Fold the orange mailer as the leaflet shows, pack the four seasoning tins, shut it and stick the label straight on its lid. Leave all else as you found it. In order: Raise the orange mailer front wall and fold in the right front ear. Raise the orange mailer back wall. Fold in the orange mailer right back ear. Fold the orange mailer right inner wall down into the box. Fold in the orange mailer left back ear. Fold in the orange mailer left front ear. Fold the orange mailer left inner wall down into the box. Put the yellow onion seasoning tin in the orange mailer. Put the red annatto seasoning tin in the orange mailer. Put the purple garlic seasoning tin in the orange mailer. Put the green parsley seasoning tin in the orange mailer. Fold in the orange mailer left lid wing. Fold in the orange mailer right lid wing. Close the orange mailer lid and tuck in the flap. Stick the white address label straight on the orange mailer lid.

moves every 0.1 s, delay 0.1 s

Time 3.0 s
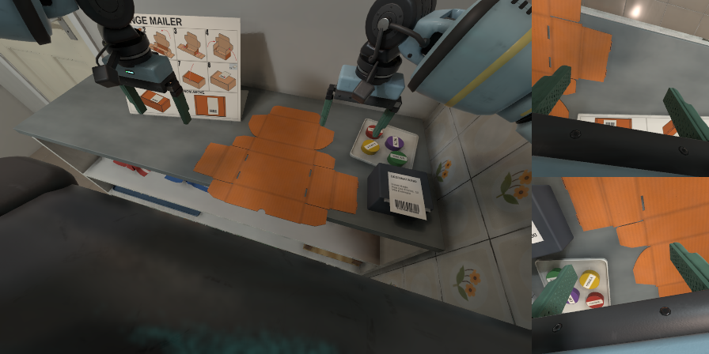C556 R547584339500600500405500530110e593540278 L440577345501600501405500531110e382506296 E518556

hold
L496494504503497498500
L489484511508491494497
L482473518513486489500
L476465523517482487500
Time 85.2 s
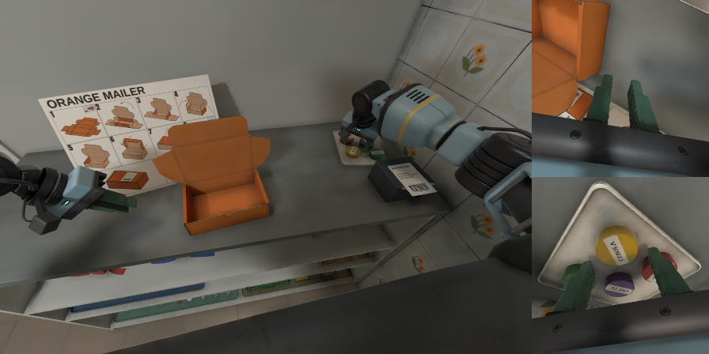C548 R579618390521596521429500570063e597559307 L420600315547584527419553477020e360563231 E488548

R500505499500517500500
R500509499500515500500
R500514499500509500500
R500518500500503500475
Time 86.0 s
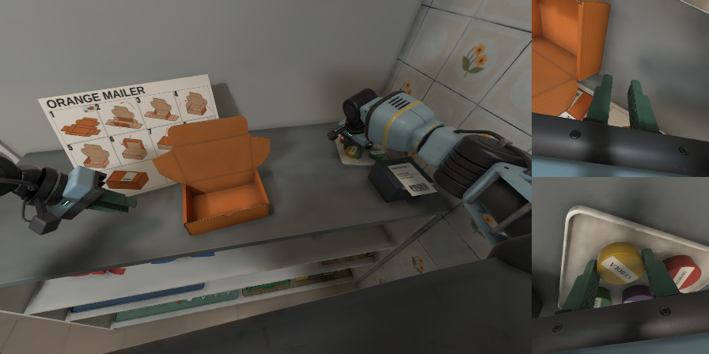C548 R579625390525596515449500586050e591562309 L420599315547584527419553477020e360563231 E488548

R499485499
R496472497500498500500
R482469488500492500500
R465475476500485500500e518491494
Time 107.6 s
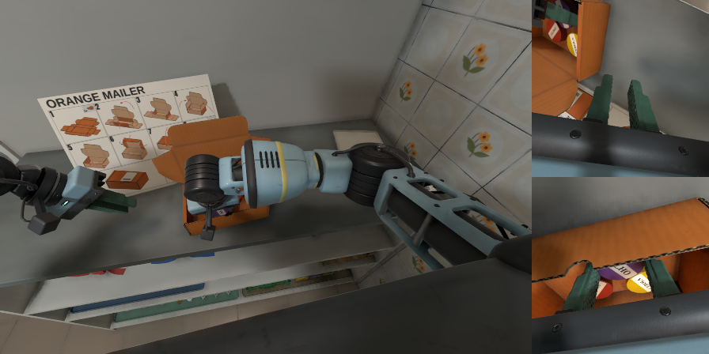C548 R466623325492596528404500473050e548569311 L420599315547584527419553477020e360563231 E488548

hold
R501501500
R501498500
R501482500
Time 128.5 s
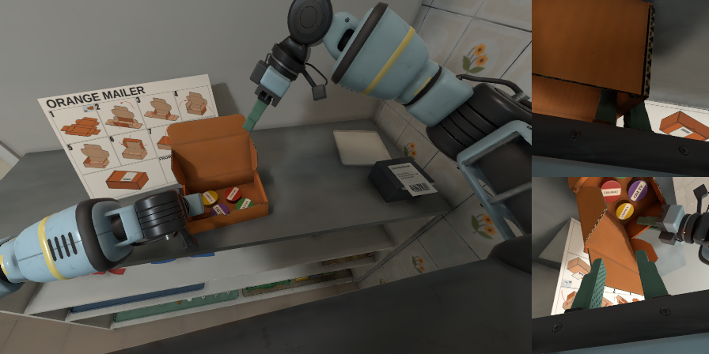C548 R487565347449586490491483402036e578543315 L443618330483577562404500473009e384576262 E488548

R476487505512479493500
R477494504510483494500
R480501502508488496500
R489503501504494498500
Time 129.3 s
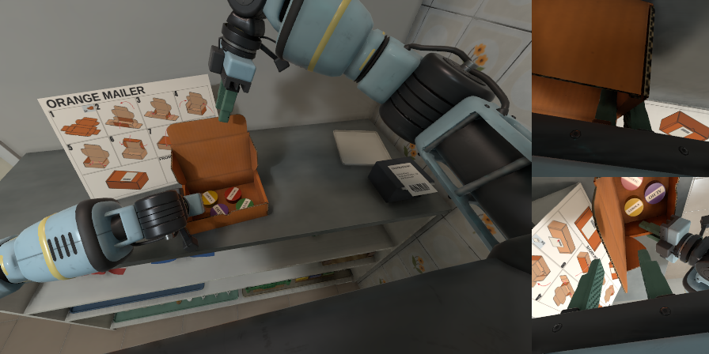C548 R473561350463593493527503404041e557535316 L443618330483577562404500473009e384576262 E488548

hold
hold
hold
hold
R497508501499500499497
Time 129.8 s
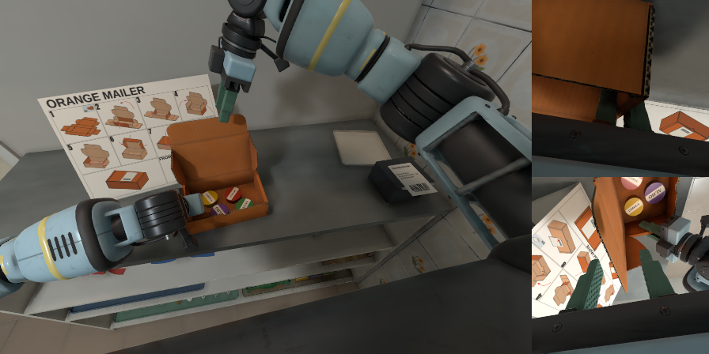C548 R473561350463593493527503404044e557535316 L443618330483577562404500473009e384576262 E488548

R493515502498500499494e493503499
R491519502498500499500
R491518503498500500500
R492518502498500500500
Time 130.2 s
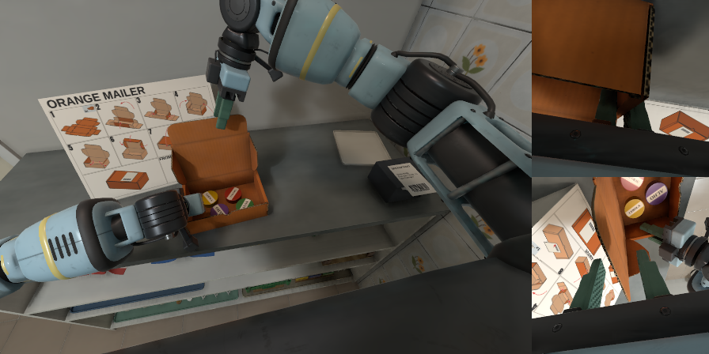C548 R470568351464593490527500404038e554537316 L443619330483577562404500473009e384576262 E488548

R493514502498499499493
R496508501
R498503500500500500493
hold
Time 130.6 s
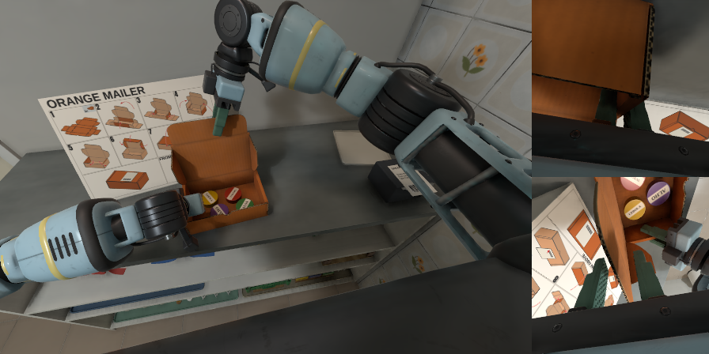C548 R468573351465593488527498404025e550540315 L444618330483577562404500473009e384576262 E488548

R501500500500500500493
hold
R500500500500500500493
hold
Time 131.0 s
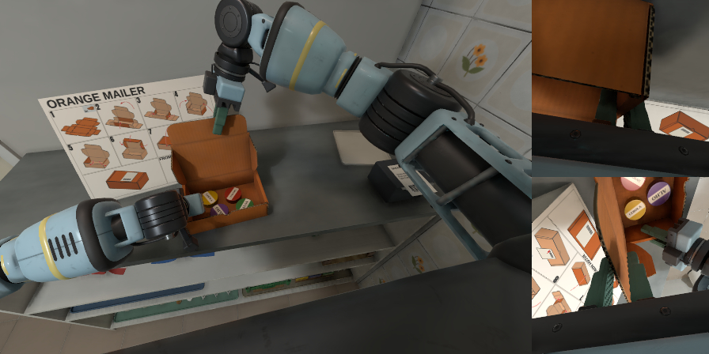C548 R468573351465593488527498404011e550540316 L443619330483577562404500473009e384576262 E488548

R500500500500500500496
hold
R500500500501500500497
R500500499505500502500
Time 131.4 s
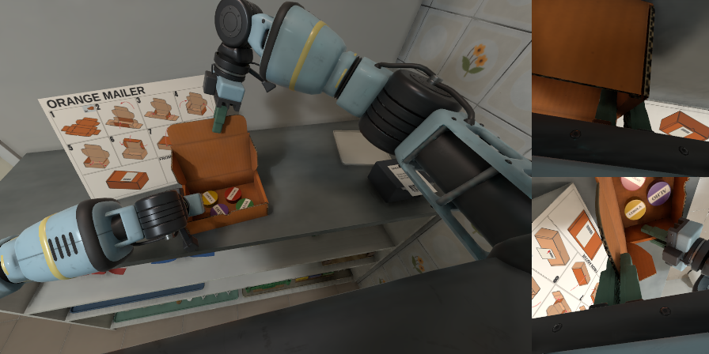C548 R468573351465593488527498404003e550540316 L443619330483577562404500473009e384576262 E488548

R501500498510501503500
R501500497513501504500
R501500497515500504500
R501501497519500505500
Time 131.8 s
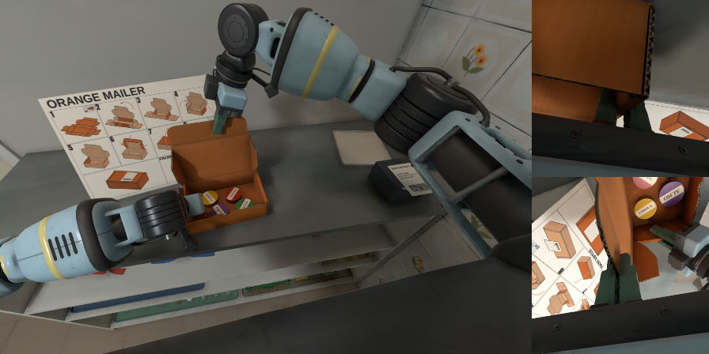C548 R468573350460592503527514405002e557541316 L443619330483577562404500473009e384576262 E488548

R502502496523500506500e531502500
R502503495526500507500e530502499
R502504496527501507500
R502505497528501507500
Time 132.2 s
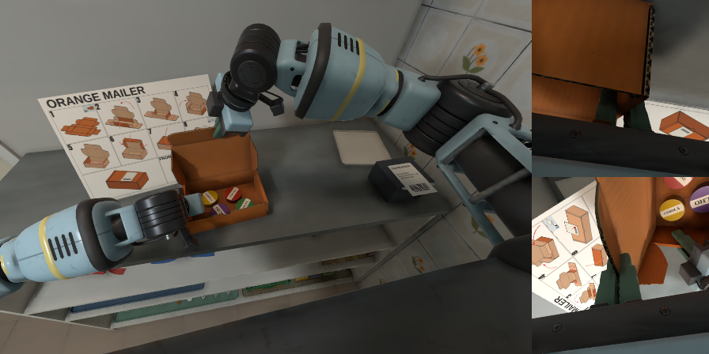C548 R469573348451581533524549416002e569542316 L443618330483577562404500473009e384576262 E488548

R501506497530500508500
R501507497530500508500
R501507497529500507500 L500500500500500501519
R501508499528500507500 L500500501
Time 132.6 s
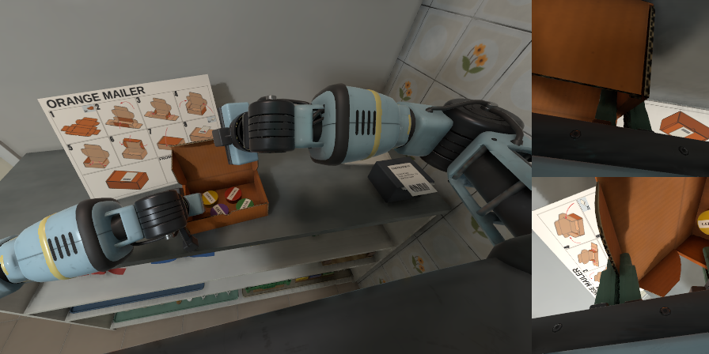C548 R470575346443551564515583446002e578549315 L443618330483577562404500473009e384576262 E488548

R500508500527500507500 L499500503500500500518
R500508500526501507500 L499500503
R500508500525501507500e501531491
R500508501524501506500e500528491 L502489496
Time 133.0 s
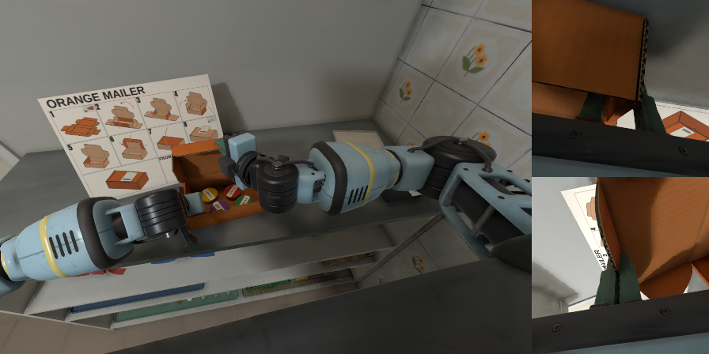C548 R470577345439515578504599484002e580564312 L443618331483577561404500473030e384576262 E488548

R500507502521500505500e499526491 L503475490500500500503
R500506501515500504500e499519494 L497466486498500496500
L488463485494501491503
L477471487489502486500
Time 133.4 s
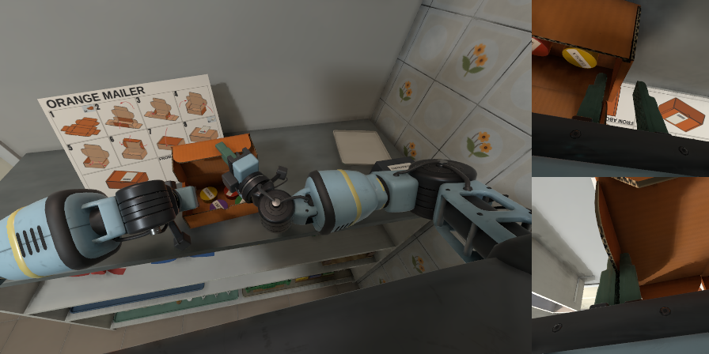C548 R470579344439489578496599511002e580575308 L443607326486579560404503474036e381572262 E488548

L470480491486503481506
L466485496484503479500
L466486502483503480512
R500502500501501500500 L474491517484503487500
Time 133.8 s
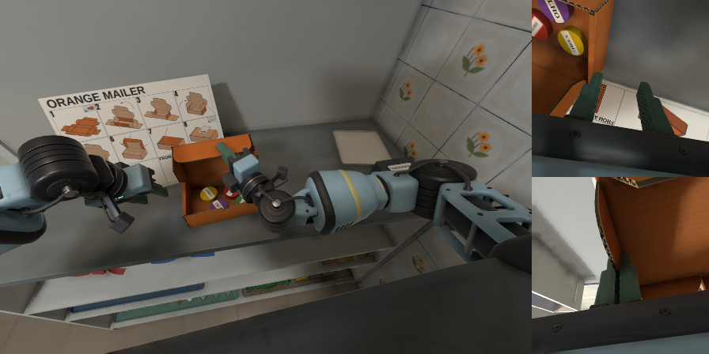C548 R470579344439489578496599511002e580575308 L430598323512591541406524475049e369564250 E488548

R501502498502501500500 L484498534484503495500
R502502495 L492503542485503501512
R504503491501500500500 L496505542487503504500
R504503487 L498506540489502505504
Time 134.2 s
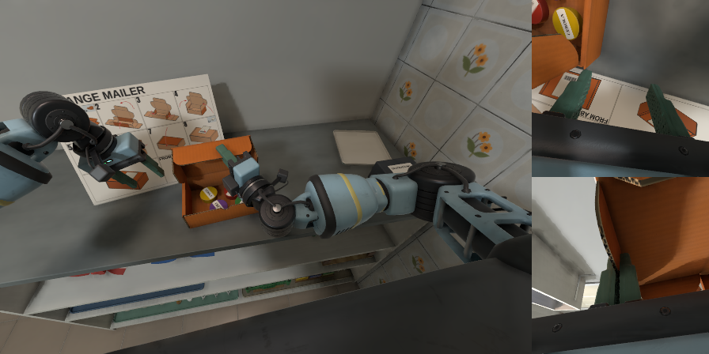C548 R470580342439487578496599513002e580576308 L423597337520596518407524473066e374561258 E488548

R504503486 L510508537491502504500
R504503486 L528511536494501502500
R504505486 L544513530497501499500
R504505486e502503498 L554512522500500497500
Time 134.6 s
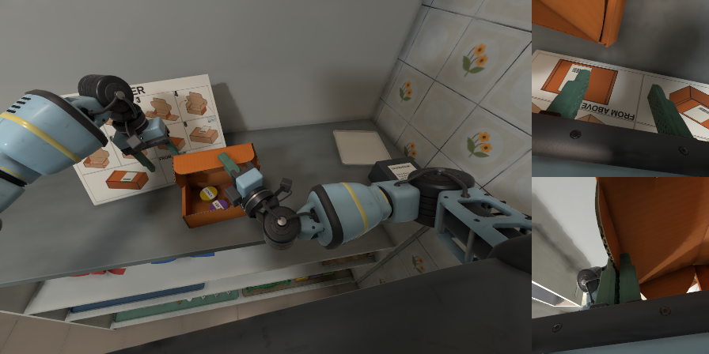C548 R472581336439487578496599513002e582579306 L431601353518598505405518473070e393558277 E488548

R504505486e502502498 L557512517502499496500
R504506486 L557513515502500495500
R504508487 L547517509502500496500
R504507489 L534522501502500498500
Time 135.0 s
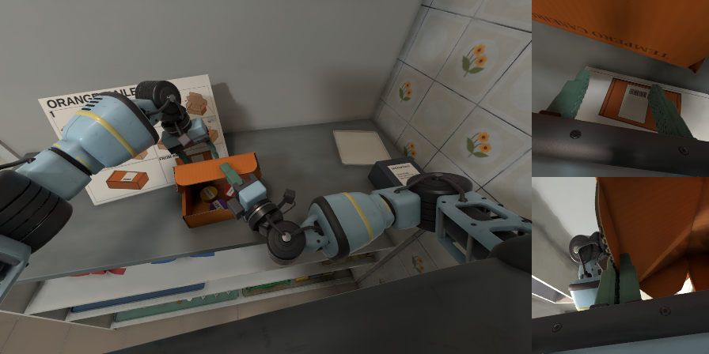C548 R474584329439487578496599514002e582582304 L458608361525597506407526474070e414560286 E488548

R503507490 L520521493501500499500
R503508490 L509514487
R503507490 L504507486
R502507491 L503503487
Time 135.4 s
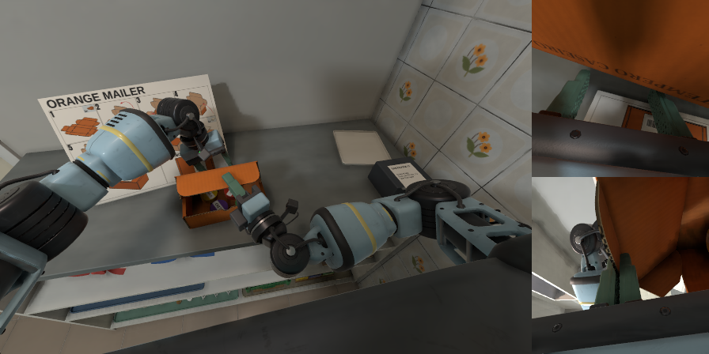C548 R475586325439487578496599514002e583584303 L463614357526596507407527474070e414565285 E488548

R502508492 L503501491
R502508493 L501501496
R502507493e500502499
R502507494
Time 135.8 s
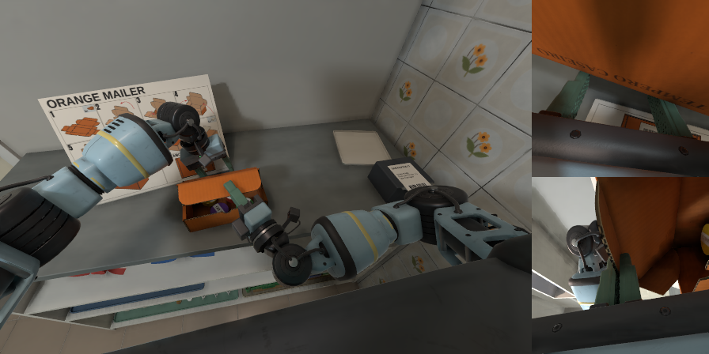C548 R476590322439486578496599514002e583587301 L464615354526596507407527474069e411566283 E488548

R501504496
hold
hold
R500500500500500499532
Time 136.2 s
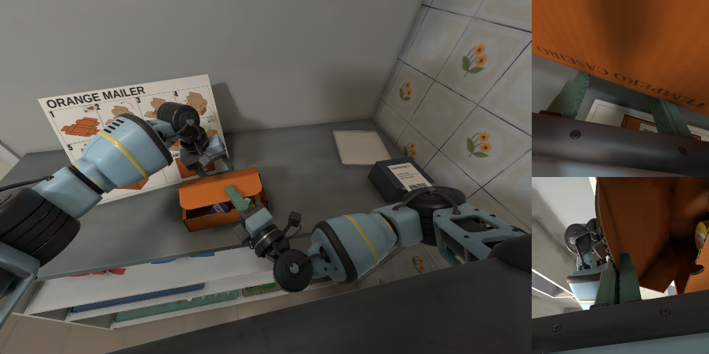C548 R477591321439487578496599514002e583587301 L464615354526596507407527474070e411566283 E488548

L501499499
R500501500499500500531 L502499498
R498504498495501499500
R497507496491502497504
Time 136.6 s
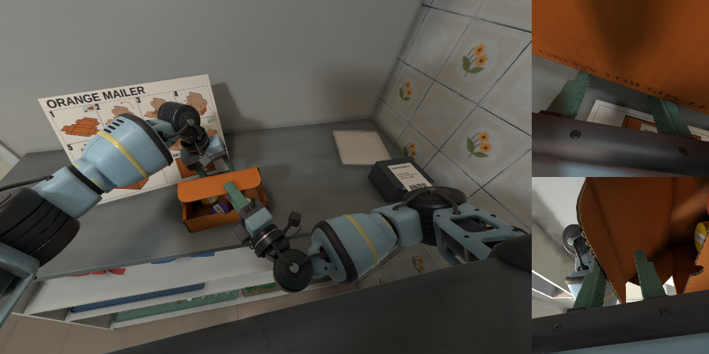C548 R477591321439488579496599512036e583587301 L465614353526596507407527474070e411566283 E488548

R496508494490502496500
R496508494489502496500
R498507496488504494500
R501505496487505492500e488497505
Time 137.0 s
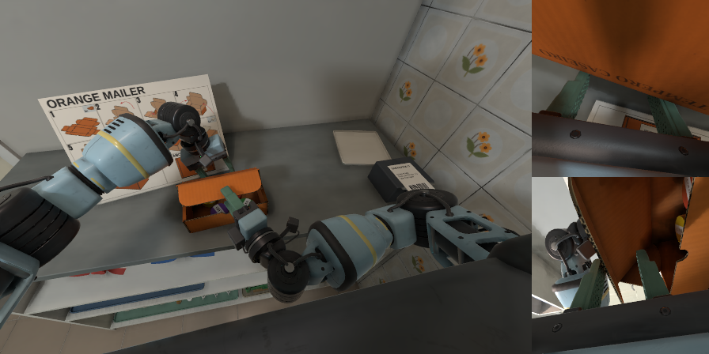C548 R475595318443507582504600494038e579589301 L465614353526596507407527474070e411566283 E488548

R502504495487504491500
R502503496487504491500
R502504496487505492500
R501504497487505493500
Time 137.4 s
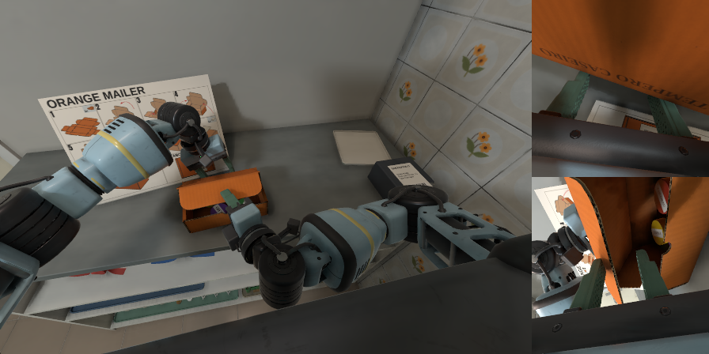C548 R476596316450528582514596476038e575588303 L465614353526596507407527474070e411566283 E488548

R501504497488505493500
R501504497489504493500
R500506499491503495500
R500508502494501497500
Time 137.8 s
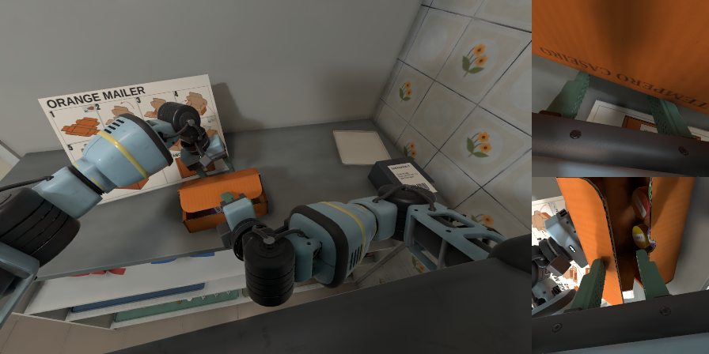C548 R476598315458546578522589459038e569588304 L465614353526596507407527474070e411566283 E488548

R499510505496500498500
R499510506496500498500
R499511506494500497500
R499513505492500496500e499497502
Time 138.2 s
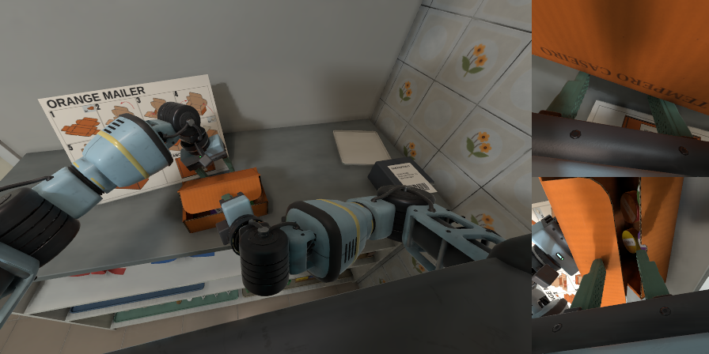C548 R476602316460553575525585453038e568588304 L465614354526596507407527474070e411566283 E488548

R499514504492500496500 L500501500
R500514504492500496500
R500515502493500496500
R500514500494501497500
